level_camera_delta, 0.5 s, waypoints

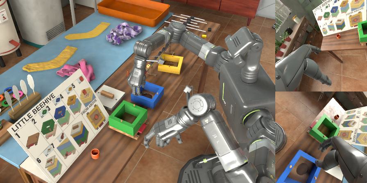R 18 926 1051, 13 96 25, -45 29 -85, 35, tips 15 22 124, 24 72 126, 6 71 125, -10 40 66, -22 39 59. L 94 783 606, 0 100 0, 100 0 8, 96, tips 15 12 123, 23 -106 124, 6 -106 125, -10 -40 66, -21 -39 60. Base. Camera 1050, 0 67 75, 100 0 0

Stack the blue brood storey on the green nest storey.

R510530522500499499499t500500500i500500500m500500500r500500499l500500500 L500500500500500500500t500500500i499500500m500500500r500500501l500500500 B500500500
